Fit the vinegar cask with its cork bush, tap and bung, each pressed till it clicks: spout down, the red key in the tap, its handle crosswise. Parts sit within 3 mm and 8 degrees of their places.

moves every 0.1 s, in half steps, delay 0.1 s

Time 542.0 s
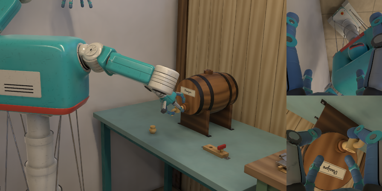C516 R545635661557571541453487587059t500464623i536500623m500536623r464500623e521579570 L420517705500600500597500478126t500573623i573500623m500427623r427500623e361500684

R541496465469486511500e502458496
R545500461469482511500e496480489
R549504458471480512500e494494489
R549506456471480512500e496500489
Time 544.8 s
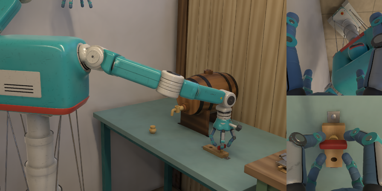C516 R590664619500600500402500518041t500473623i529500623m500528623r471500623e528587590 L420517705500600500597500478126t500573623i573500623m500427623r427500623e361500684

Rt500505500i496500500r504500500
Rt500505500i496500500m500495500r504500500
Rt500505500i496500500m500495500r504500500
Rt500505500i496500500m500495500r504500500
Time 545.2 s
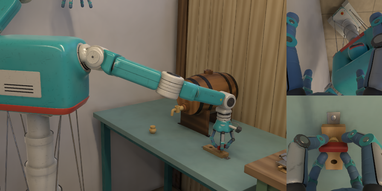C516 R590666619500600500402500518030t500479623i524500623m500523623r475500623e528589591 L420517705500600500597500478126t500573623i573500623m500427623r427500623e361500684

Rt500505500i496500500m500495500r504500500
Rt500505500i496500500m500495500r504500500
Rt500505500i496500500m500495500r504500500
Rt500505500i495500500m500495500r504500500
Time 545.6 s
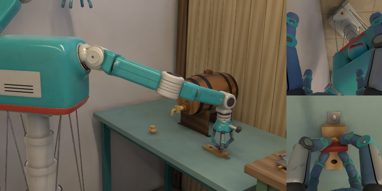C516 R591666619500600500402500518019t500485623i520500623m500518623r479500623e528589591 L420517705500600500597500478126t500573623i573500623m500427623r427500623e361500684

Rt500500499i495500500m500495500r499500500
Rt500500499i495500500m500500499r499500500
R498496499t500509496i491500496m500489495r510500496
R498476499t500524485i471500480m500470478r531500480
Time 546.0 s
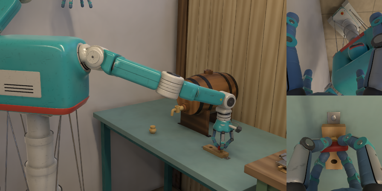C516 R590665619500600500402500518017t500486623i516500624m500516624r480500623e528589591 L420517705500600500597500478126t500573623i573500623m500427623r427500623e361500684

R497456501501504498500t500534473i459500460m500457458r543500461
R490456509501516498500t500535467i459500454m500455449r544500454
R481464518503526499500t500533469i460500456r543500455
R474472526502532501500
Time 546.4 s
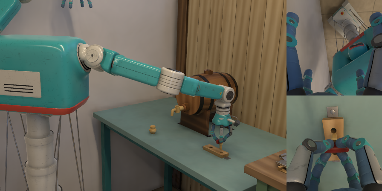C516 R589658620501600500403501526012t500490622i512500621m500515623r483500622e528584587 L420517705500600500597500478126t500573623i573500623m500427623r427500623e361500684

R469474532502536501500t500532470i461500458m500455449
R467474536502536501500e500472489
R466474538502536501500
R463474541502536501500
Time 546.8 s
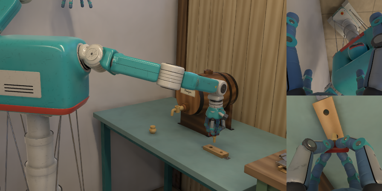C516 R582653628502600500413501550012t500491622i512500621m500515623r483500622e528578584 L420517705500600500597500478126t500573623i573500623m500427623r427500623e362500684

R464474543502536501500
R463472545502536501500
R463470545502536501500
R462468547502536501500
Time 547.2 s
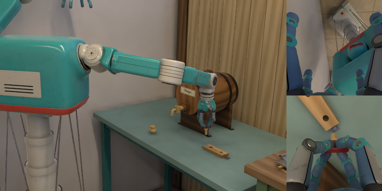C516 R574648638502600501430501572012t500491622i512500621m500515623r483500622e529574583 L420517705500600500597500478126t500573623i573500623m500427623r427500623e362501684

R462468549501536503500t500532471i461501458m499455448r543501455
R463466551501536503500
R462464553501536503500
R461462555501536503500
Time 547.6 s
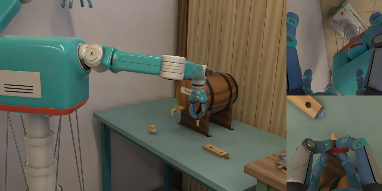C516 R565641649502600500453501588012t500491622i512500621m500515623r484500622e530570587 L420517705500600500597500478126t500573623i573500623m500427623r427500623e362500684

R461462555503536503500
R463460556503536503500
R464460554500536504500t499532471i461501458m499455447r543501455
R466460555501536503500i461501459m499455447r543501455
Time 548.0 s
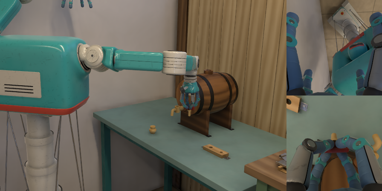C516 R557633661501600501479500598012t500491622i512500621m500515623r484500622e532567593 L420517705500600500597500478126t500573623i573500623m500427623r427500623e362500684

R468462554501536503500i461501459m499455447r543501455
R472464551501534503500t499532472i461502459m499455447r543501455
R477472544499532502500t499532472i461502459m499455447r543501455
R484486532499526502500t499531472i461502459m499455447r543502455
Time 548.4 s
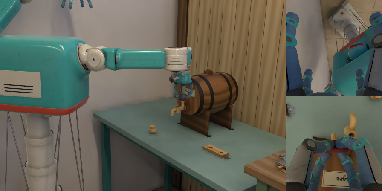C516 R551625673501600500505500600012t500491622i512500621m500515623r484500622e534565602 L420517705500600500597500478126t500573623i573500623m500427623r427500623e362500684

R489496519499518502500t499531472i461502459m499455446r543502455
R495500507502510501500t499531472i461502459m499455446r543502455
Rt499531472i461502459m499455446r543502454
R498498499500500500500t499531472i461502459m499455446r543502454
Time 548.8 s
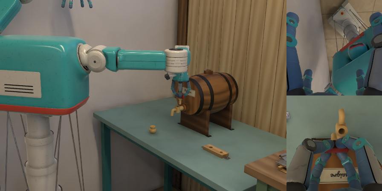C516 R549625677500600500517500599012t500491622i512500621m500515623r484500622e535567606 L420517706500600500597500478126t500573623i573500623m500427623r427500623e362500684

R500496500t499531473i461502460m499455446r543502455
Rt499531473i461502460m499455446r543502455
Rt499531473i461502460m499455446r543502455
Rt499531473i461502460m499455445r543502454
R497500501t499531473i461502460m499455445r543502454
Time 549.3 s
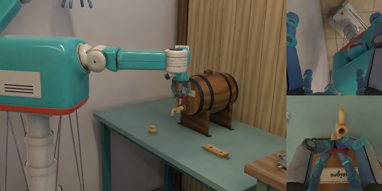C516 R549625677500600500517500599012t500490622i512500621m500515623r484500622e535567606 L420517705500600500597500478126t500573623i573500623m500427623r427500623e362500684

R494502504503502499500t499531473i461502460m499455445r543502454
R491502505t499531473i461502460m499455445r543502454
R491500505503502497500t499531473i462502460m499455444r543502454
R493502506t499531473i462502460m499455444r543502454
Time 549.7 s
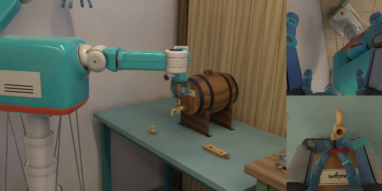C516 R548625678501600501518498598012t500490622i512500621m500515623r484500622e535568606 L420517705500600500597500478126t500573623i573500623m500427623r427500623e362500684

R493504506503502499500t499531473i462502460m499455444r543502454
R493504506503502499500t499531473i462502461m499455444r543502454
R493504506503502499500t499531474i462503461m499455444r543502454
R494506504503500499500t499530474i462503461m499455444r543502454
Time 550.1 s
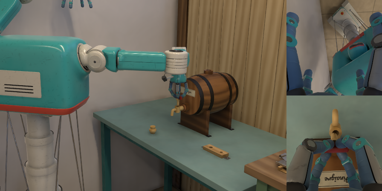C516 R546627679502600503519496598012t500490622i512500621m500515623r484500622e535569606 L420517706500600500597500478126t500573623i573500623m500427623r427500623e362501684

R497508501t499530474i462503461m499455444r543502454
R500508500t499530474i462503462m499455444r543502454
R500508500t499530474i462503462m499455444r543502454
R499508497t499530474i462503462m499455444r543502454
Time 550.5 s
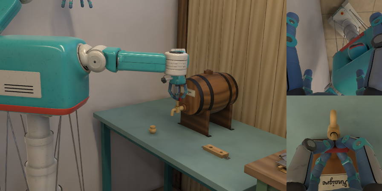C516 R546629680503600504519495598012t500490622i512500621m500515623r484500622e535570606 L420517705500600500597500478126t500573623i573500623m500427623r427500623e362500684

R499510497t499530475i462503462m499455444r543502454
R498510499t499530474i462503462m499455443r543502454
R500508500t499530475i462503462m498455443r543502454
R500508500t499530475i462503462m498455443r543502454
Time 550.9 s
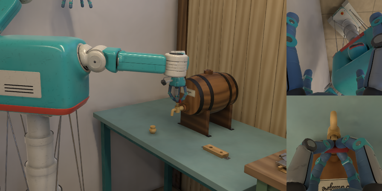C516 R546632680503600504519495598012t500490622i512500621m500515623r484500622e535572606 L420517705500600500597500478126t500573623i573500623m500427623r427500623e362500684

R499508497t499530475i462503463m498455443r543502454
R499508497t499530475i462503463m498455443r543503454
R500510500t499530475i462503463m498455443r543503454
R500510500t499530475i462503463m498455443r543503454
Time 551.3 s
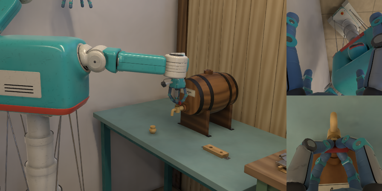C516 R546634680503600504519495598012t500490622i512500621m500515623r484500622e535573607 L420517706500600500597500478126t500573623i573500623m500427623r427500623e362500684

R498508499t499530475i462503463m498455442r543503453
R499508497t499530475i462503463m498455442r543503453
R501514498t499529475i462503463m498455442r543503453
R500498500t499529476i462503464m498455443r543503454
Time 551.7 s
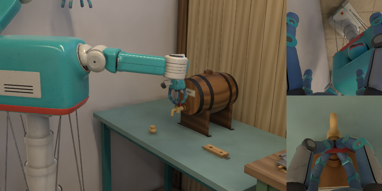C516 R546635680503600505519495598012t500490622i512500621m500515623r484500622e535574607 L420517705500600500597500478126t500573623i573500623m500427623r427500623e362500684

Rt499529476i463504464m498455442r543503454
Rt499529476i463504464m498455442r543503454
R499498497t499529476i463504464m498455442r543503453
Rt499529476i463504464m498455442r543503454
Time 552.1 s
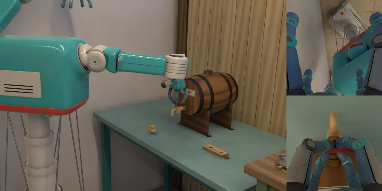C516 R546635680503600504519495598012t500490622i512500621m500515623r484500622e535574607 L420517705500600500597500478126t500573623i573500623m500427623r427500623e362501684

Rt498529476i463504464m498455441r543503453
Rt499519487i474502481m498464469r532502476
R499498497t500503499i495501498m499492497r507501498
R499496497t500499500i501500500m500501500r499500500
Rt500498500i503500500m500503500r497500500
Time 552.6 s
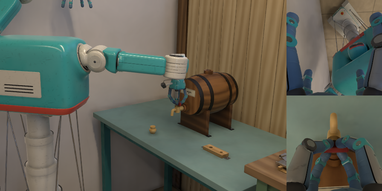C516 R546635680503600504519495598014t500489622i512500621m500516623r483500622e535574607 L420517705500600500597500478126t500573623i573500623m500427623r427500623e362500684

Rt500497499i504500500m500503500r497500499
Rt500492499i507500500m500505499r494500499
Rt500483500i516500501m500513499r486500500
Rt500484501r485500501
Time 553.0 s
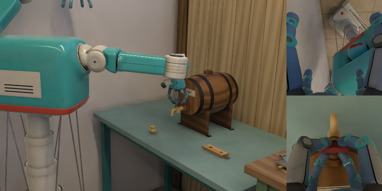C516 R546635680503600504519495598024t500483622i518500621m500520623r478500622e535574607 L420517705500600500597500478126t500573623i573500623m500427623r427500623e362501684

Rt500490501i509500501m500508500r492500501
Rt500497501r500500501
R500488500t500493500i507500500m500507500r496500500
R498466499502500501500t500492500i509500500m500508500r495500500
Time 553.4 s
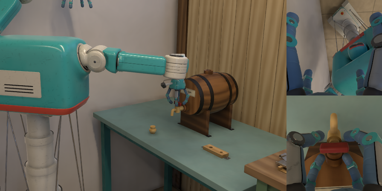C516 R546635680503600504519495598046t500470623i529500623m500530623r468500623e535574607 L420517705500600500597500478126t500573623i573500623m500427623r427500623e362500684

R483450499506498502500i508500501r494500500
R452452501515494504500
R426472505520490504500
R411506510515486500500i501500500
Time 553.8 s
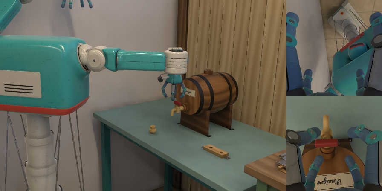C516 R539626681501599512516488598061t500463623i537500623m500537623r463500623e534568603 L420517706500600500597500478126t500573623i573500623m500427623r427500623e362500684

R414540513506482496500
R426568516496482494500
R443582517489486495500
R459588515484490497500
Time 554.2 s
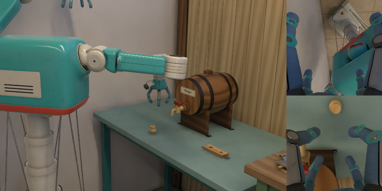C516 R521637684502599514503486599062t500462623i538500623m500538623r463500623e534574605 L420517705500600500597500478126t500573623i573500623m500427623r427500623e362501684

R474584510480494500500
R484568506484496502500
R492546503490498502500
R497520501495500502500
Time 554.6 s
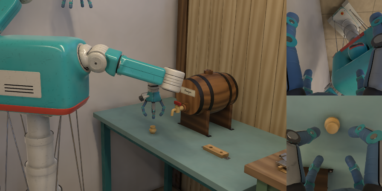C516 R516654685501600501499499600062t500462623i538500623m500538623r463500623e532589615 L420517706500600500597500478126t500573623i573500623m500427623r427500623e362500684

hold
hold
R501510494t500502500i497500500m500498500r502500500
R500526489t500505500i495500500m500495500r505500500
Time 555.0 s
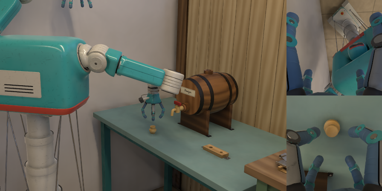C516 R516656686500600500499500600062t500462623i538500623m500538623r463500623e532591617 L420517706500600500597500478126t500573623i573500623m500427623r427500623e362500684

R498536488i495500500
R499538493t500505500i495500500m500495500r505500500
R500534496t500505500i495500500m500495500r505500500
R499528497t500505500i495500500m500496500r505500500
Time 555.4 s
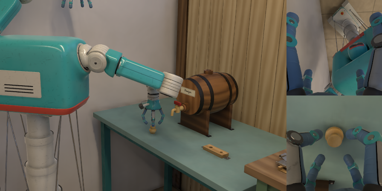C516 R516664684500600500499500600051t500468623i532500623m500533623r468500623e530595615 L420517706500600500597500478126t500573623i573500623m500427623r427500623e362500684

R501520498t500505500i495500500m500496500r505500500
R501512498t500505500i495500500m500496500r505500500
Rt500505500i495500500m500496500r505500500
Rt500505500i495500500m500496500r505500500
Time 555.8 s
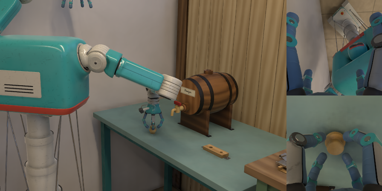C516 R516669683500600500499500600041t500474623i527500623m500528623r473500623e529597615 L420517706500600500597500478126t500573623i573500623m500427623r427500623e362500684

R498498499t500505500i495500500m500496500r505500500
Rt500505500i495500500m500496500r505500500
Rt500505500i495500500m500496500r505500500
Rt500505500i494500500m500496500r505500500
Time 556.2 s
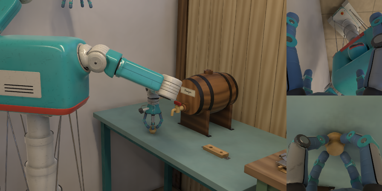C516 R516669683500600500499500600030t500480623i522500623m500524623r479500623e529597615 L420517705500600500597500478126t500573623i573500623m500427623r427500623e362500684

Rt500505500i494500500m500496500r505500500
Rt500505500i494500500m500495500r505500500
Rt500507497i489500495m500490496r511500495
Rt500521487i469500478m500469481r531500479
R500494500t500532473i457500457m500457460r543500458
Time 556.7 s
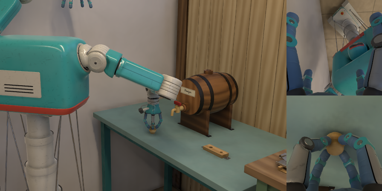C516 R516669683500600500499500600024t500484624i518500624m500521624r482500624e529597615 L420517705500600500597500478126t500573623i573500623m500427623r427500623e362500684

R501480498t500533469i455500450m500455453r544500451
R503464497500498500500t500532471i456500453m500455455r544500453
R512460488500496500500t500531472r543500454
R522462479500494500500t500530474r543500456
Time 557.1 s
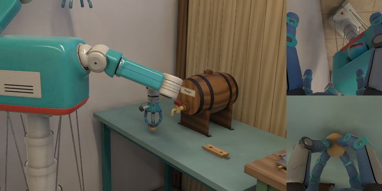C516 R516665683500600500499500600019t500488621i515500622m500520622r484500621e530595615 L420517706500600500597500478126t500573623i573500623m500427623r427500623e362500684

R525470478500494500500
R521478481500496500500
R512488488
R504496495500498500500
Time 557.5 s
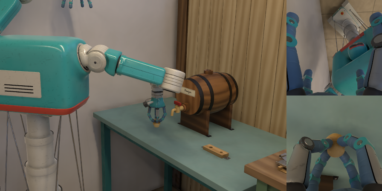C516 R521659679500600500495500600019t500488621i515500622m500520622r484500622e532588610 L420517705500600500597500478126t500573623i573500623m500427623r427500623e362500684

R500498500
hold
B500500501
B500500507
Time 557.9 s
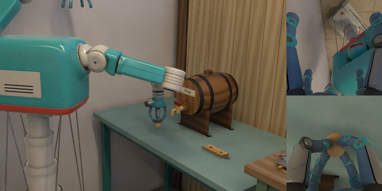C516 R521658679500600500494500600019t500488621i515500622m500520622r484500622e532587610 L420517706500600500597500478126t500573623i573500623m500427623r427500623e362501684

B500500519
B500500534
R497496501 B500501547
Ri457501453r543501455 L497498501 B500502557
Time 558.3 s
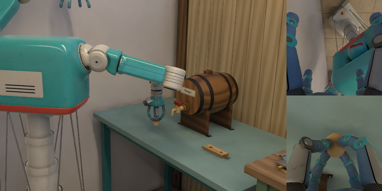C516 R519658685500600500489500599019t500488621i515500622m500520622r484500622e534587617 L416517707500600500598500483126t500573623i573500623m500427623r427500623e359501683

Ri457501453r543501455 B500503566
R499498502i457501453m500455454r543501455 B500504571
Ri457501454r543501456 L500498500 B500507574
Rt500529475i457501454r543502456 B500508573
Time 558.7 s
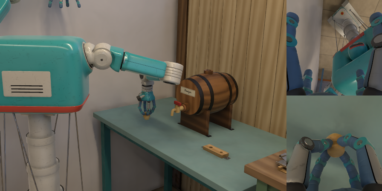C516 R507658709500600500471500596019t500488621i515500622m500520622r484500622e534588645 L402517711500600500600500501126t500573623i573500623m500427623r427500623e350500676

Ri457502454r543502456 B500510571
Ri457502454r543502456 B499512563
Ri457502454r543502456 B498514554
Ri457502454r543502456 B498516543
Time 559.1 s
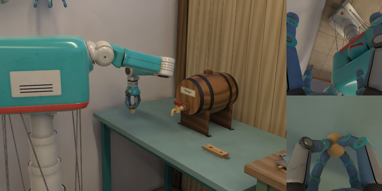C516 R487658734500600500451500587019t500488621i515500622m500520622r484500622e527588677 L384517713500600500597500523126t500573623i573500623m500427623r427500623e341500668

R501498498i457502454r543502456 B498518532
R501498498i457502454r543502456 B497520520
Ri457502454r543502456
R504496495i457502454r543502456 L505496493
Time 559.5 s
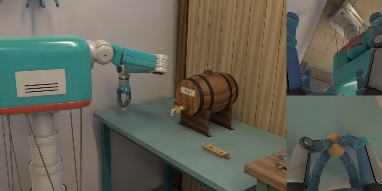C516 R476659745500600500442500582019t500488621i515500622m500520622r484500622e522588692 L376517714500600500595500532126t500573623i573500623m500427623r427500623e338500664

Ri457502454r543502456
Ri457502454r543502456
Ri457502454r543502456
Rt500529476i457502454r543502456
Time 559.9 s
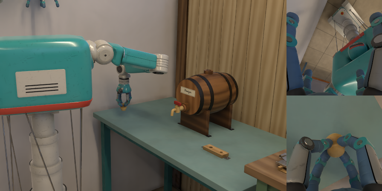C516 R477658744500600500442500581019t500488621i515500622m500520622r484500622e522587692 L376517713500600500595500533126t500573623i573500623m500427623r427500623e338500664

Ri457502454r543502456
Ri457502454r543502456
Ri457502453m500455453r543502455
Ri457502453r543502455
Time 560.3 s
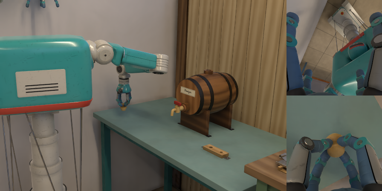C516 R476658745500600500442500581019t500488621i515500622m500520622r484500622e522587692 L376517713500600500594500533126t500573623i573500623m500427623r427500623e338500664

R507494499i457502453r543502455 B500500500
R529482499496498494500i457502453r543503455
R554470501492496488500i457502454r543503456
R575454497491494485500i457502454r543503456
